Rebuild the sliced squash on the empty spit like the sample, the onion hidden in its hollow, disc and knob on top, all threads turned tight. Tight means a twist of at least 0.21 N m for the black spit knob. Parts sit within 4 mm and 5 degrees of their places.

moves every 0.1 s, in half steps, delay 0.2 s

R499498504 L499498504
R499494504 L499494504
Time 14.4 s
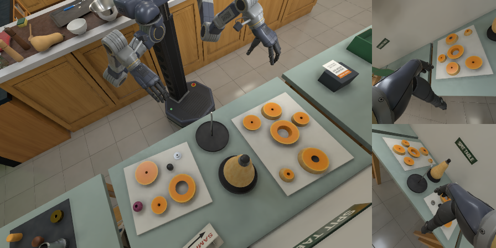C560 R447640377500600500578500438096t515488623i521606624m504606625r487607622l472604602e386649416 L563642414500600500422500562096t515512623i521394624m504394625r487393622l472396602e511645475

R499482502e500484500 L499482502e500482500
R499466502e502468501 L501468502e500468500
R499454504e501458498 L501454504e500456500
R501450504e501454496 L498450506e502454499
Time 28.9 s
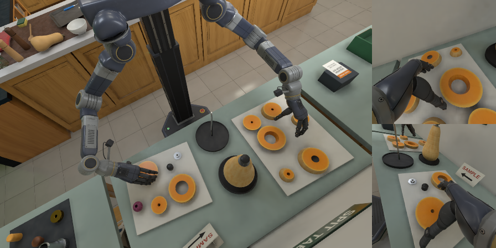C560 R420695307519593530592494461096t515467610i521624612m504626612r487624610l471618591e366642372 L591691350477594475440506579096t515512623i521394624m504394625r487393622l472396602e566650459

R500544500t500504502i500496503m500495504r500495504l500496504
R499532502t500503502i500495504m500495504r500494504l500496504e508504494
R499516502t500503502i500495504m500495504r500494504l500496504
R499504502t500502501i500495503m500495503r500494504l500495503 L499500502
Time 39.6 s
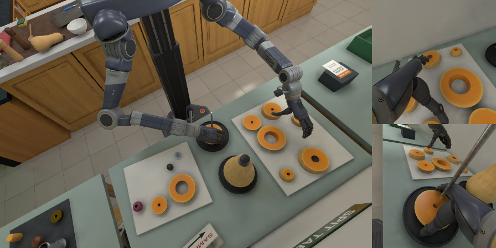C560 R504705353515594531597493475096t516483621i521611621m504608625r488606622l472602603e394649353 L591692350477594475440506579096t515536606i521370607m504370608r487369604l469376585e566650460

Ri500505498m500510494r500508495
Rt500498499i500501500m500506496r500506496
R498496499m500502499
R497478491r500501499
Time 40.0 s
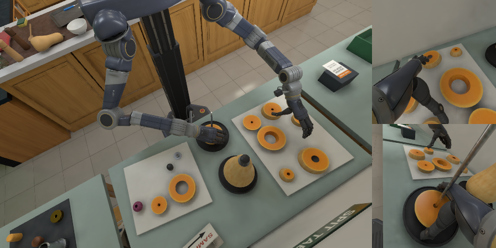C560 R504705353515594531597493475096t515477617i521618616m504615619r488616616l472611598e394649353 L591692350477594475440506579096t515536606i521370607m504370608r487369604l469376585e566650459

R492458477
R486456448e493470473
R478466418e493468473
R471474408500504500500e492474483
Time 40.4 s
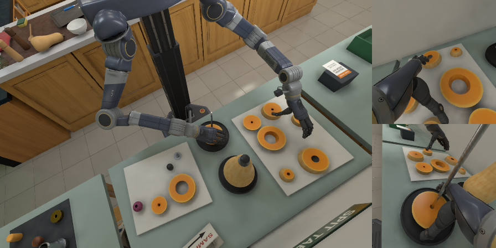C560 R503701350515594531597493475096t515477617i521617618m504617618r488617615l472613596e393647351 L591692350477594475440506579096t515536606i521370607m504370608r487369604l469376585e566650459

R462476409500510500500e485482494
R447478418502518499500e471488506
R434482426502526499500e459492517
R426484434502532499500e453494526
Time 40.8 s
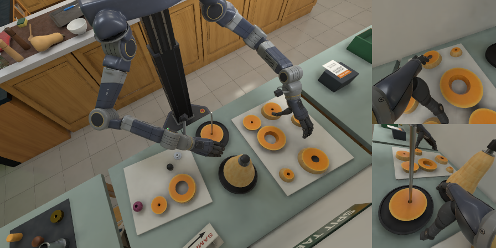C560 R497694331516594530596493472096t515477617i521617618m504617618r488618615l472613596e391641348 L591692350477594475440506579096t515536606i521370607m504370608r487369604l469376585e566650459

R423486442504534499500e451496531
R424490446504534499500e455498532
R424490448502534499500e459496534
R424488448502534499500e463494533
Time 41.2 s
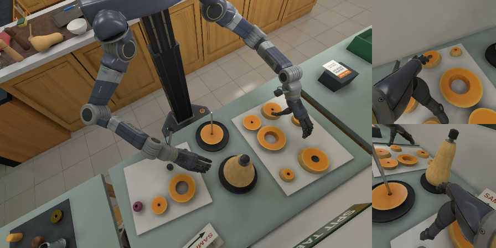C560 R482691316524593528587493450096t515477617i521617618m504617618r488618615l472613596e380640353 L591692350477594475440506579096t515536606i521370607m504370608r487369604l469376585e566650460

R424488448502536499500e468494530
R424490448504536499500e471494527
R424490448504534499500e475492522
R424488446503534497500e478492518
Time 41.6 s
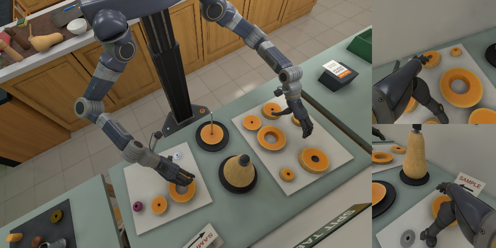C560 R465688304532592523570493429096t515477617i521617618m504617618r488618615l472613596e371639361 L591692350477594475440506579096t515536606i521370607m504370608r487369604l469376585e566650459

R426488447503534497500e480492517
R426488449504536499500e484490512
R424488448504536499500e487488509
R424488448502534499500e489490507
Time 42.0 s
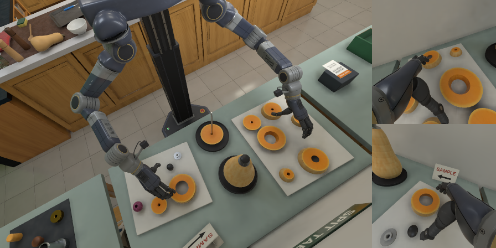C560 R449686291539591516549494413096t515477617i521617618m504617618r488618615l472613596e366638366 L591692350477594475440506579096t515536606i521370607m504370608r487369604l469376585e566650459

R426488449502534499500e491488503
R426490449502536499500e492486498
R426492449502536499500
R431502452504532499500
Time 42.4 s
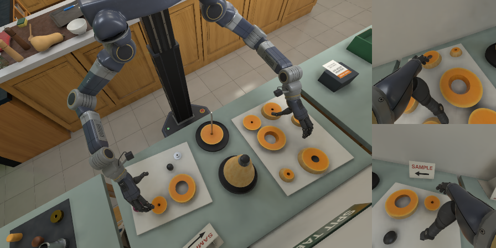C560 R432684279544590508523497403096t515477617i521617618m504617618r488618615l472613596e363635368 L591692350477594475440506579096t515536606i521370607m504370608r487369604l469376585e566650459

R441514460502528499500
R464524475500518500500
R484530491500508500500
R494520498
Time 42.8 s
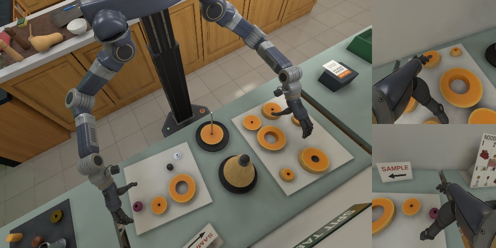C560 R417685268546589499499500400096t515477617i521617618m504617618r488618615l472613596e363634367 L591692350477594475440506579096t515536606i521370607m504370608r487369604l469376585e566650459

hold
hold
hold
hold
hold
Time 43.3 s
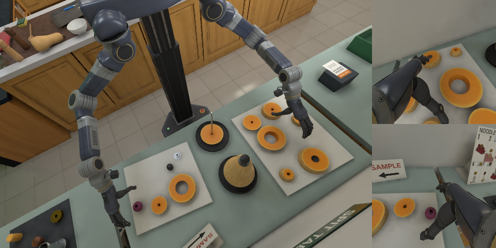C560 R415689266546589498495500400096t515477617i521617618m504617618r488618615l472613596e364636367 L591692350477594475440506579096t515536606i521370607m504370608r487369604l469376585e566650459

R501498502
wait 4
Rt500502501i501497502m501499501r500491503
Rt500506504i502493505m502495504r500458502l501480510
Rt501509506i502491506m502491506r501429477l504443505
Rt500510505i501490505m502491505r502439456l507430477
Rt500506502i501495502m501494503r501469453l505452454
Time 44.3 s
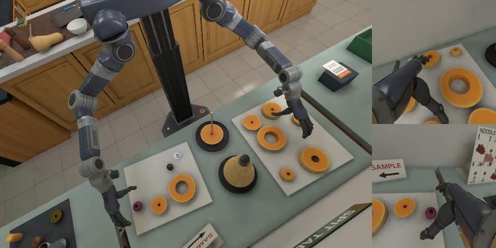C560 R415689266545589498495500400096t515479618i522614620m505616620r488602619l472609599e364636367 L591692350477594475440506579096t515536606i521370607m504370608r487369604l469376585e566650459

Rr501493474l502483463
Rl500499485
Rr501500498l501500498
Rr500500498l501500498
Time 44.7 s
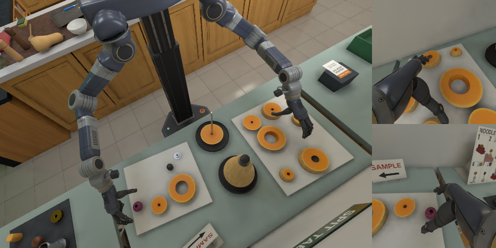C560 R415689266545589498495500400096t516488623i524606624m506607625r489540569l478538565e364636367 L591692350477594475440506579096t515536606i521370607m504370608r487369604l469376585e566650459

Rr500500498
hold
Rl500500499
hold
Rt499504501i500497501m500498500l500501499
R501500502t499517502i500486501m500490500e497494495
R501504502t500518501i500484501m500488500
R499504502t500514501i500488500m500488500
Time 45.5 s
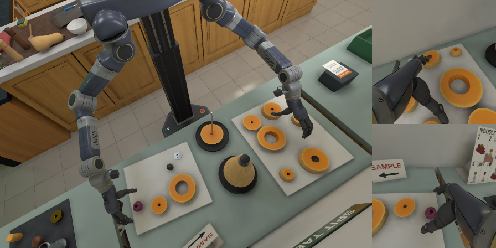C560 R415689266545589498495500400096t515488623i524605624m506606625r490540566l479539560e364636367 L591692350477594475440506579096t515536606i521370607m504370608r487369604l469376585e566650459

R499506502t500505500i500495500m500488500
R499506502t500503500i500499500m500499500
R499506502t500509500i500496500m500499500l500500499
R499506504t500502500m500496500
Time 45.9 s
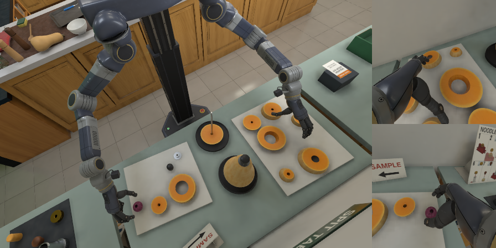C560 R415690266545589498495500400068t515507625i524589625m506591625r490540566l479539560e364636367 L591692350477594475440506579096t515536606i521370607m504370608r487369604l469376585e566650459

R499506504t500506500i500496500r500500499
R499506502t500497500i500499500r501500500
R501506502t500500499i500498500r500500501l501500501
R501522502t500503500i500495500m500495500r500500501
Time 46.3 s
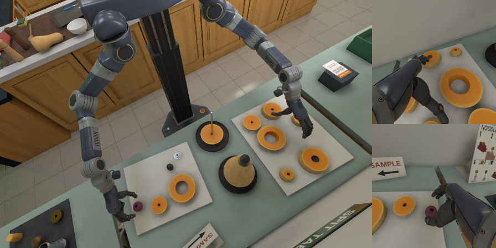C560 R415692267545589498495500400059t515512624i524585625m506586625r490540566l478539559e365637367 L591692350477594475440506579096t515536606i521370607m504370608r487369604l469376585e566650459

R499546502i500495500
R499550502t500504500i500495500m500495500
R499538502t500504500i500495500m500495500
R498522501i500495500m500495500
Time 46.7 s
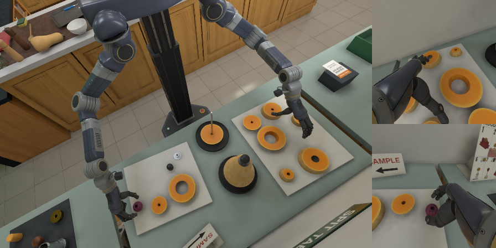C560 R415698267546589498495500400052t515514624i524580625m506582625r490540566l479539560e367640367 L591692350477594475440506579096t515536606i521370607m504370608r487369604l469376585e566650459

Rt500504500i500495500m500495500
Rt500504500i500495500m500495500
Rt500504500i500495500m500495500
Rt500499500i500495500m500499500
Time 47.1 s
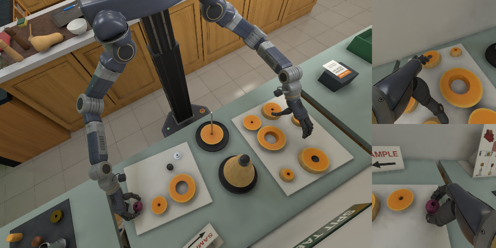C560 R415704267546589498495500400042t515518624i524575625m506576625r490540566l479539560e369642367 L591692350477594475440506579096t515536606i521370607m504370608r487369604l469376585e566650459

Rt500505499i499498499m500498499r500500499l500500499
Rt501514497i499496499m500495498r500500497l500500497
Rt502522495i499493498m500491497
Ri499491498r500500497l501500497
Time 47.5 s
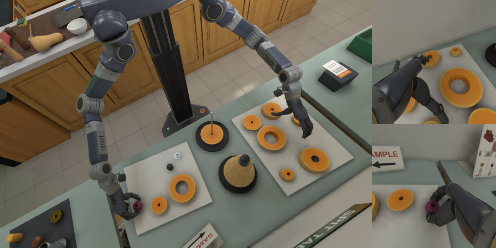C560 R415704267545589498495500400039t515518624i524571625m506573625r490540566l479539560e369642367 L591692350477594475440506579096t515536606i521370607m504370608r487369604l469376585e566650459

Rt501519496i499490498m500490497r500500497l501501497
Rr500500497
Rr500500497l500500498
Rr500500497l500500498
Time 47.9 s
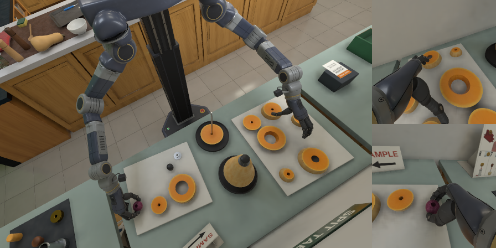C560 R415704267545589498495500400036t515521624i524571625m506573625r490540562l479540556e369642367 L591692350477594475440506579096t515536606i521370607m504370608r487369604l469376585e566650459

hold
Rr500501498l500501498
hold
hold
R501480502r499501499l500501499e492484493
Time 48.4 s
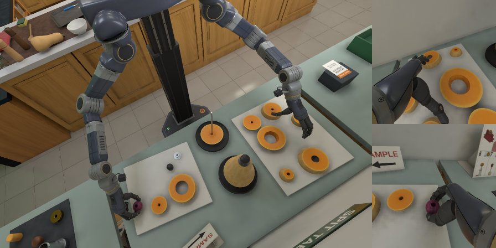C560 R415704267545589498495500400036t515521624i524571625m506573625r490540558l479541552e369642367 L591692350477594475440506579096t515536606i521370607m504370608r487369604l469376585e566650459

R503454503
R512432514499494502500
R530424532502486501500r500501499
R547430545502478501500e479476506
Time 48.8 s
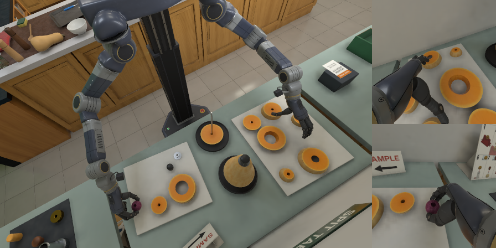C560 R415697267545589498496500400036t515521624i524571625m506573625r490541557l478542551e367639367 L591692350477594475440506579096t515536606i521370607m504370608r487369604l469376585e566650459

R560444558500472500500e484480506
R567454564501470498500e488486505
R569454564501470498500e492488500
R569454564500468500500e495486494
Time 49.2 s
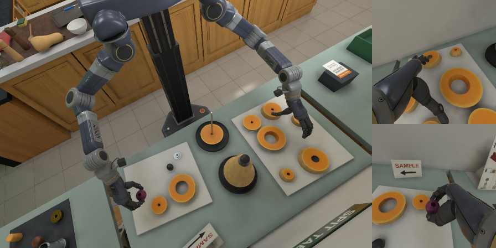C560 R427683278544589506513500401036t515521624i524571625m506573625r490542556l478542551e362634369 L591692350477594475440506579096t515536606i521370607m504370608r487369604l469376585e566650459

R567454564500468500500e497484491
R567456562502468499500e501486484
R569456564502468499500e504486478
R569454564501470498500e507484475
